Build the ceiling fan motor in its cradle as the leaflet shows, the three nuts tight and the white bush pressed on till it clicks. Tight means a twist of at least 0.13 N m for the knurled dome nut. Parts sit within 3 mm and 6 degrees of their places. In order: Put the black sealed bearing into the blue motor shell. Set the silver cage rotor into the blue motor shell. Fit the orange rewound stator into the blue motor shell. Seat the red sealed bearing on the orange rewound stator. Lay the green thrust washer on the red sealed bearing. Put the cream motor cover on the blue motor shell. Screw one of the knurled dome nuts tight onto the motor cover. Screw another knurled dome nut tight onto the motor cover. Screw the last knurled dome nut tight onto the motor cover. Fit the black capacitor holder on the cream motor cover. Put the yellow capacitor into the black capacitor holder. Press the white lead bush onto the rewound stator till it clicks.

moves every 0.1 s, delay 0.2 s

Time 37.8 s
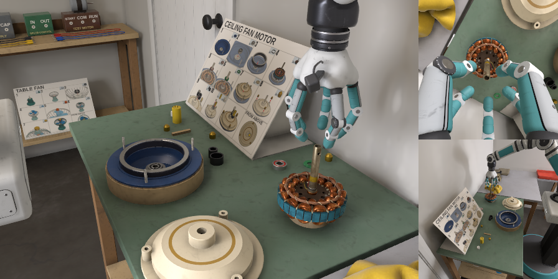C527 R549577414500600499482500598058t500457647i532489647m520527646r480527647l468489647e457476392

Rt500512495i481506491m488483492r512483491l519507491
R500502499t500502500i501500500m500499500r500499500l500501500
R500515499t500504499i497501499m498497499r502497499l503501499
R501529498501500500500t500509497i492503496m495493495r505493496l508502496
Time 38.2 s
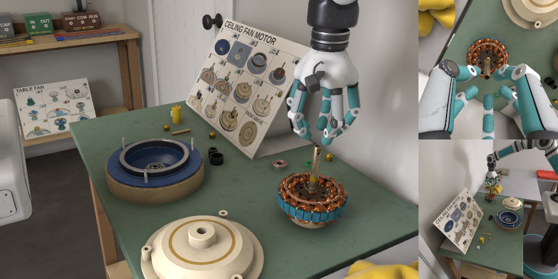C527 R549577414500600500482500598034t500470644i521493643m513518643r487517643l479493643e457476392

R500536498t500500501i506498502m504505502r496506502l494498502
R500533499m505507503l492497503
R499525500500500499500
R499517500
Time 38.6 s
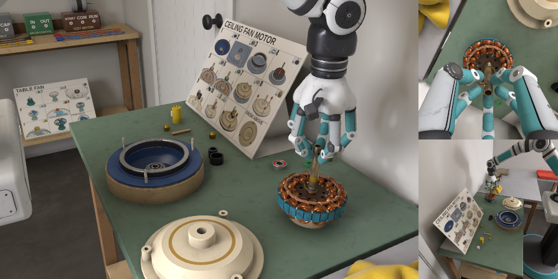C527 R550590414499600500482499598031t500473644i521493643m513518643r487518643l479493643e461479393

R499508499
R499502499
hold
hold
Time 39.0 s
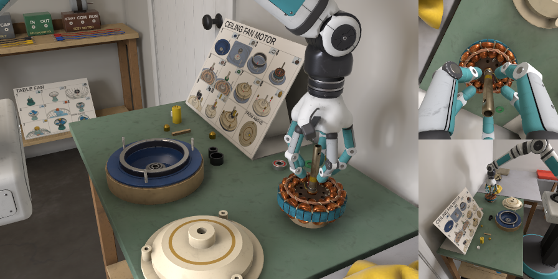C527 R550597414500600500482500598045t500470646i529491646m518525646r482525646l471491646e464482393

Rt500501500i499500500m499499500r501499500l501500500
Rt500504500i496501500m497497500r503497500l504501500
hold
Rt500504500i496501500m497496500r503496500l504502500
Rt500504500i496501500m498496500r502496500l504502500
Rt500504500i496501500m498496500r502496500l504502500
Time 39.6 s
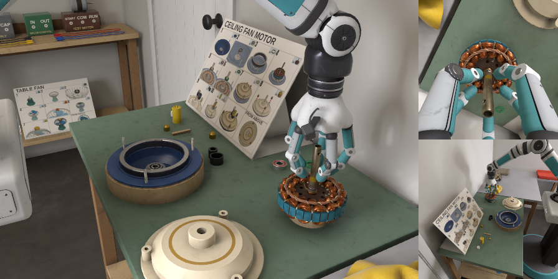C527 R550597414500600500482500598039t500473646i526491646m516522646r484523646l474491646e464482393

Rt500504500i496502500m497496500r503496500l504501500
Rt500504500i496502500m497496500r503496500l505501500
Rt500504500i496502500m497496500r503496500l505501500
Rt500504500i496501500m497496500r503496500l505501500
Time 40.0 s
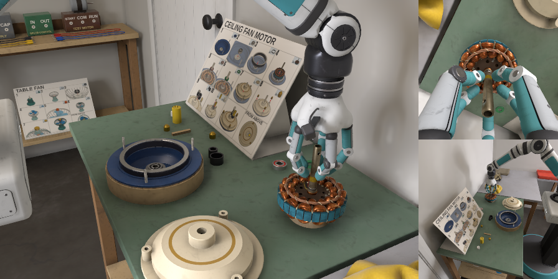C527 R550597414500600500482500598030t500477646i522492646m514518646r486519646l478493646e464482393

Rt500504500i496501500m497496500r503496500l505502500
Rt500504500i495501500m497496500r503496500l505502500
Rt500504500i495501500m497496500r503496500l505502500
Rt500504500i495502500m497496500r503496500l505502500
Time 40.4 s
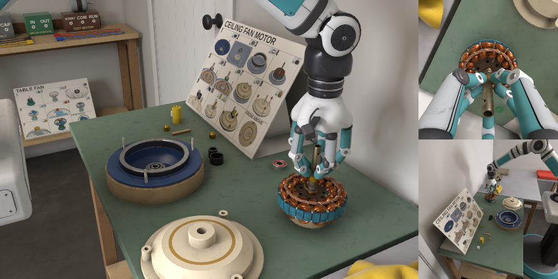C527 R550597414500600500482500598019t500482646i518494647m510514647r489514647l483494647e464482393

Rt500505500i495502500m497496500r503496500l505502500
Rt500499500i499500500m499499500r503495500l501500500
Rt500507496i490503494m493491493r506491494l511503493
Rt500519487i473509480m483477479r516478479l528509479
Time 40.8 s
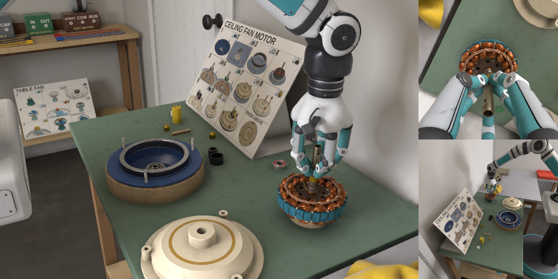C527 R550597414500600500482500598011t500486647i514495648m508511648r492511648l487496648e464482393

Rt500530477i462513464m476467463r523468462l539513462
Rt500531475i460513460m475466459r524467459l541514458
Rm476467460l540513459
Rr524468461l540511460
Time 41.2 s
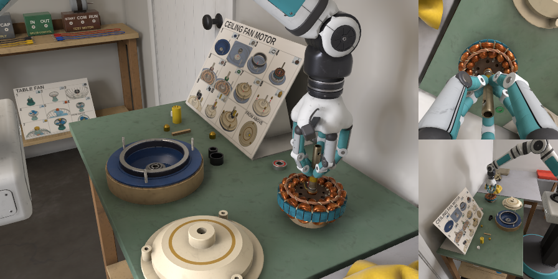C527 R550597414500600500482500598007t500487646i512496646m507509646r494509646l489497646e464482393

Ri461512462m476467461
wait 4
R499497499
hold
hold
R499493499i461511462l541510460
R499488499
R499481499
R499475499
R499470499
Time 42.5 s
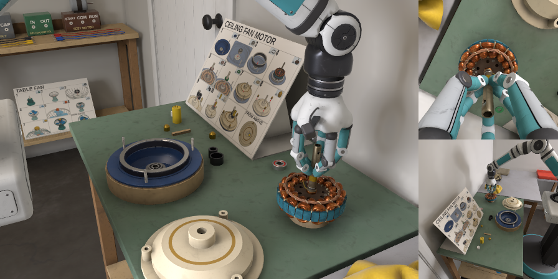C527 R549596414500600500482500598007t500487645i512497646m507509646r494508646l489497646e463482393

R500472500
R500481500
hold
Ri460510461
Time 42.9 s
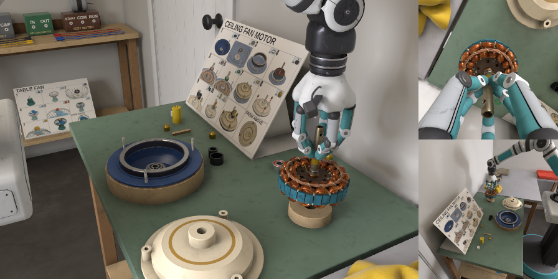C527 R550586414500600500482500598007t500487645i512497646m506509646r494508646l489497646e460478392

hold
hold
hold
hold
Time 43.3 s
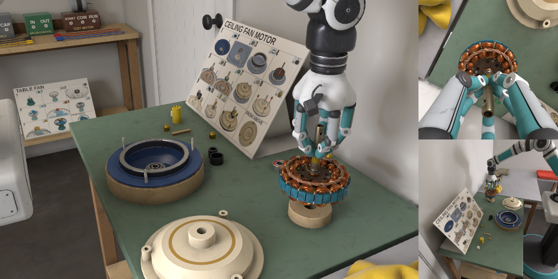C527 R550586414500600500482500598007t500487645i512496646m507509646r494508646l489497646e460478392

R499495500
hold
hold
hold
R483488507
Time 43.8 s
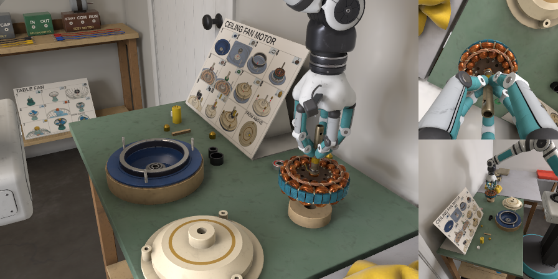C527 R550587414500600500482500598007t500487645i512496646m507509646r494508646l489497646e460478393

R466482515
R453476522i461513461m476467460r524467460l540513459
R448476524
R446478524
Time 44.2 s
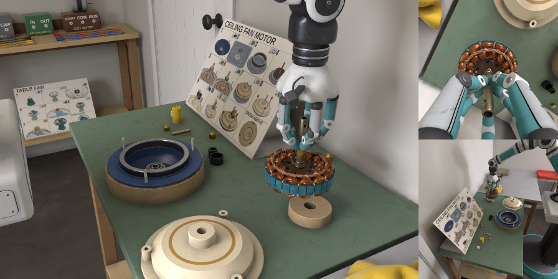C527 R540583418500600500482500598007t500487646i512496646m506509646r494508646l489497646e454474393

R445482524
R445486525
R445489525i461511461l540511460
R444493525
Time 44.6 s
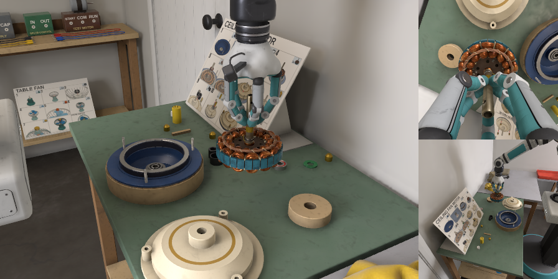C527 R517577429501600500482500598007t500487645i512497646m506509646r494508646l489497646e437463394

R444494525
R445495525
R445496524
R447500523
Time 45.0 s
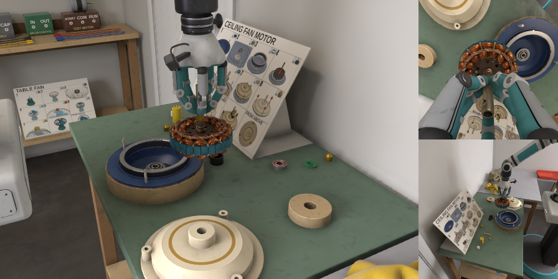C527 R492576440501600500482500598007t500487645i512497646m506509646r494508646l489497646e422458392

R452505521
R468511515
R484515507
R495509502
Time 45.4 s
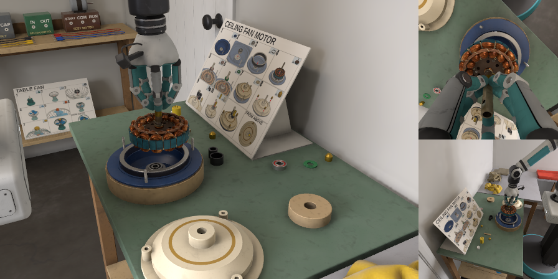C527 R470579450501600500482500598006t500487645i512497646m506509646r494508646l489497646e413456390

R499500499
hold
hold
hold
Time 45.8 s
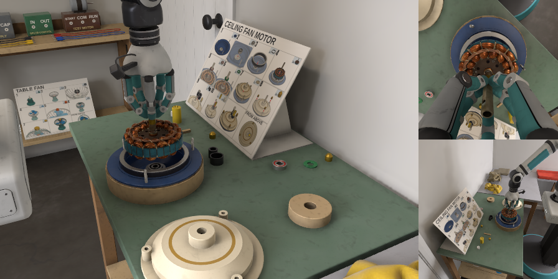C527 R468584451500600500482500598006t500487645i512497646m506509646r494508646l489497646e414456393

hold
hold
R500495499
hold
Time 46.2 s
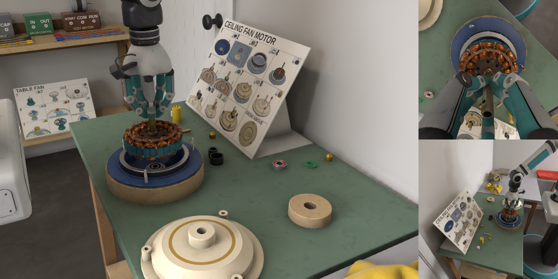C527 R468584451500600500482500598006t500487645i512497646m506509646r494508646l489497646e414456393

hold
hold
R499504497500499500500
R498512497
R498513497
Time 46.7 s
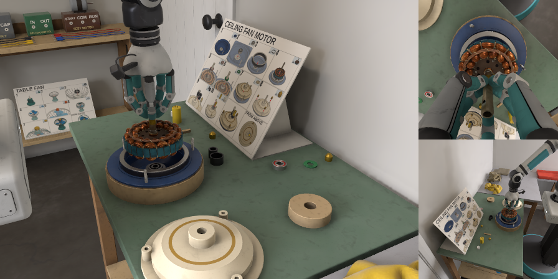C527 R468584451500600500482500598006t500487645i512497646m506509646r494508646l489497646e414457393

R498508498501499499500
R499505499
R499503499
hold
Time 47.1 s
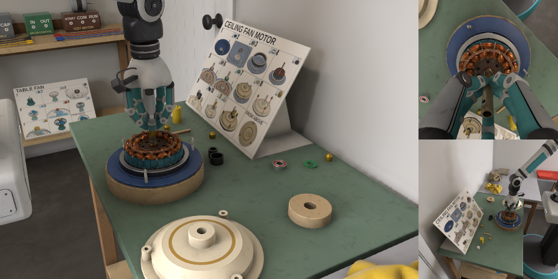C527 R468590451500600500481500598006t500487645i512497646m506509646r494508646l489497646e417458396

hold
hold
hold
R500498499499501500500
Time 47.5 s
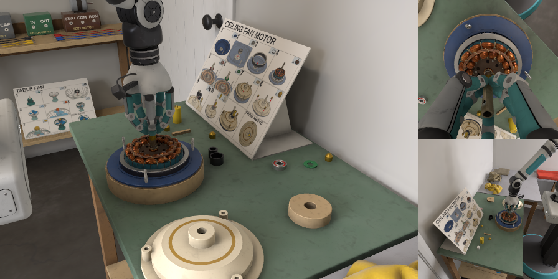C527 R468593451501600501480499598006t500487645i512497646m506509646r494508646l489497646e418458397

R500502499
R500502499500501500500
R499500499
R499497498
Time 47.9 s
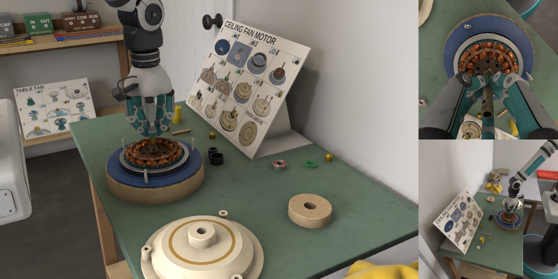C527 R468595451501600500481500598006t500487645i512497646m506509646r494508646l489497646e419459399

hold
hold
hold
R499500499t500517490i477507484m486480483r514481483l524507483
Rt500499500i499500500m500499500r500499500l501500500
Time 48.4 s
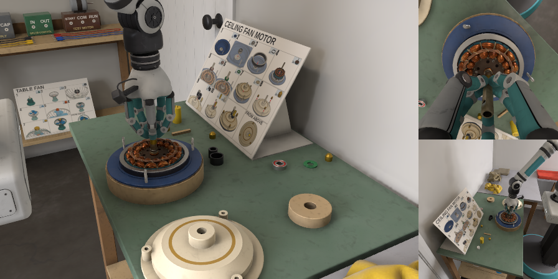C527 R468596451501600500482500598006t500487645i512497646m506509646r494508646l489497646e420459399

Ri501500500m500501500r500501500l499500500
hold
Rt500500499i500500499m500500499r500500499l500500499
Rt500500499i500500499m500500499r500500499l500500499
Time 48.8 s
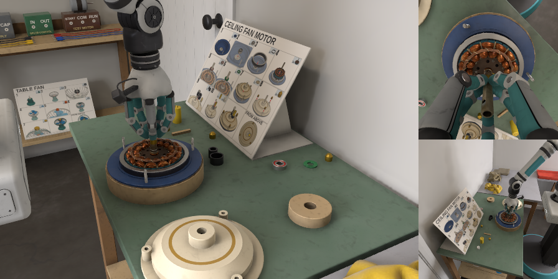C527 R468596451501600500482500598009t500486646i513496646m507510646r493509647l487497647e420459399

Rt500496499i504498499m503503499r497503499l496498499
Rt500490500i509496500m507509500r493510499l490496499
Rt500486500i512495500m509512500r490514499l485494499
Rt500487501i512496501m509512501r491512501l487495501
Rt500490501i510496501m507509501r494509501l490496501
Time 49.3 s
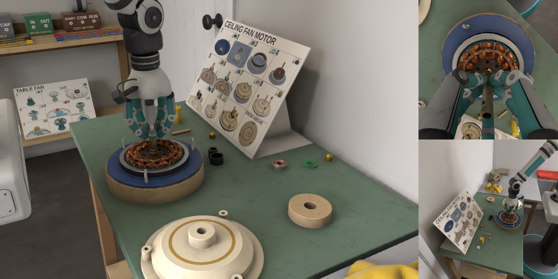C527 R468596451501600500482500598015t500483645i516496645m509512645r491512646l484496646e420459399

Rt500495501i507498501m504506501
hold
hold
R500495499
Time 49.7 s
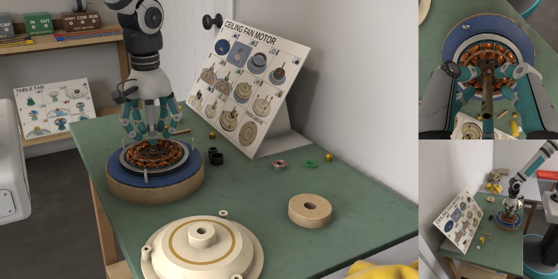C527 R468596451501600500482500598048t500467646i530490646m519525647r481525646l470490646e420459399

R500487498t500501500
R500476498
R500464498500500501500
R500461498
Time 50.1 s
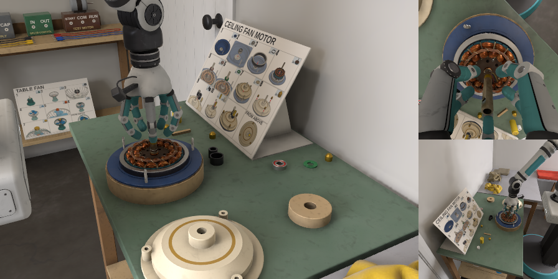C527 R468595451501600500482500598050t500466647i531490647m519527647r481526646l469490646e419458398

R500465499
R500476500
R499489499
hold
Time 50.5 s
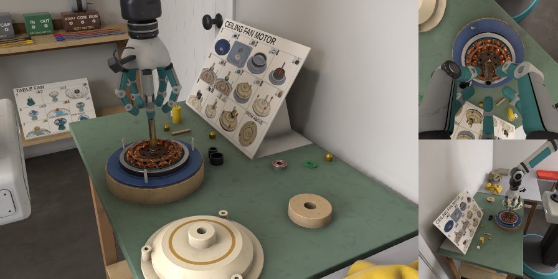C527 R468580451500600500482500598049t500467647i531490647m519527647r481526646l469490646e412456390

hold
hold
R515501491500499500500
R531502484500497501500
R543505482501496501500
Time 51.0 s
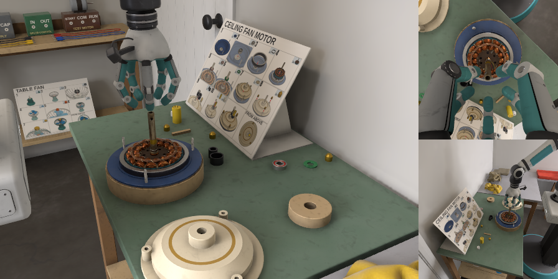C527 R468576451500600500482500598049t500467647i531490647m519527647r481526646l469490646e411455389

R548509484501495500500
R551515489500494500500
R551519495500494500500
R550523499500495500500
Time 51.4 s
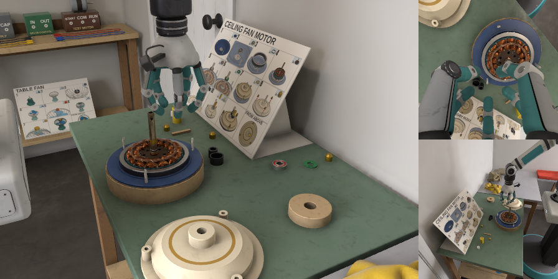C527 R482578445499600501477499597049t500467647i532490647m519527647r481526646l469490646e419457393

R549525502501495500500
R549525503501495500500
R548525504501495499500
R547525509501495499500
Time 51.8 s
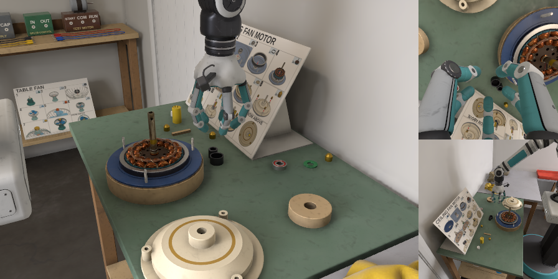C527 R507588444497600501468498595049t500467647i532490647m519527647r481526646l469490646e438466401

R547524515501495499500
R544522519500495499500
R539520521500495499500
R530515520501496499500
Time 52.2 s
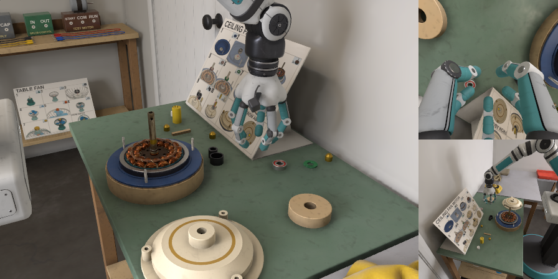C527 R528599448496600502461497592049t500467647i532490647m519527647r481526646l469490646e456479408

R519510515
R508504508
R502501502
hold
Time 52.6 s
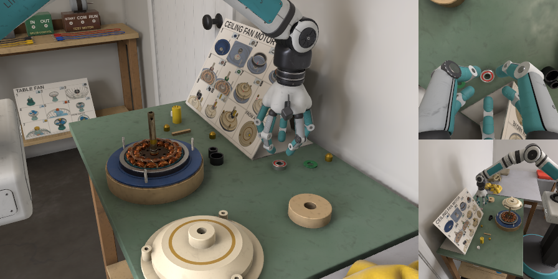C527 R542607457496600502456497590049t500467647i532490647m519527647r481526646l469490646e466493413

hold
R499511503500499499500
R498523506
R497527505
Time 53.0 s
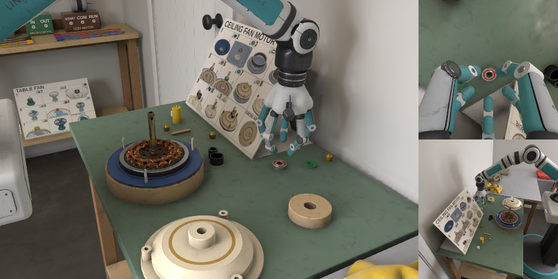C527 R542607457496600502456497590049t500467647i532490647m519527647r481526646l469490646e466494414

R498523503
R498517501
R498512500
hold
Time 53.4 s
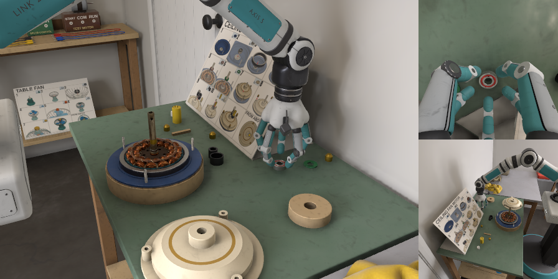C527 R542617460497600502455497589049t500467647i532490647m519527647r481526646l469490646e469500417

R499501499
hold
Rt500499500
Rt500501500i498500500m499498500l501500500
R500500499t500505500i495501500m497496500r502497500l504501500
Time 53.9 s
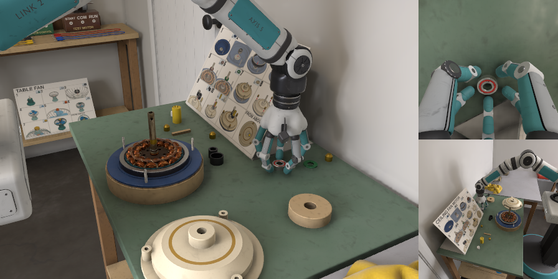C527 R541621460497600502455497589049t500468647i532490647m519527647r481526646l469490646e469501417

R500501499
Rt500505500i495502500m497496500l504501500
Rt500505500i495502500m497496500r502497500l504501500
Rt500505500i495502500m497496500r502497500l504501500
Rt500505500i495502500m497496500r502497500l504502500
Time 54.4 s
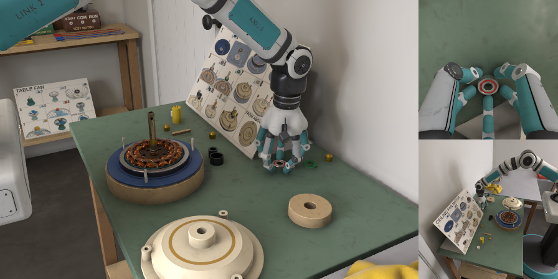C527 R541621460497600501455498589042t500471647i527491647m517523647r483524646l472491646e469501417

Rt500505500i495502500m497495500r502497500l504502500
Rt500505500i495502500m497495500r502497500l504502500
Rt500500499i499500499m499499499r503497500l501500500
R499497500t500503498i495501497m497495497r502497498l504501498
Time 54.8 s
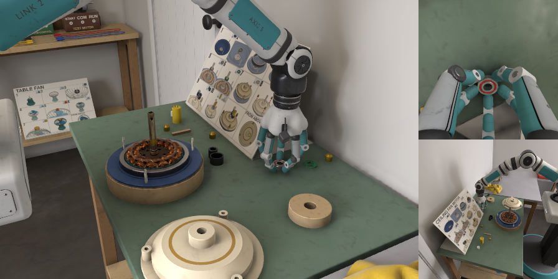C527 R542621460498600501455498589033t500476647i522493647m514519647r485521646l476492647e469501417

R499492499t500506497i491503495m494492495r505494496l508503496
R500485499t500508497i490503495m493491495r505493496l510504495
R500482498
R500488498l509503496
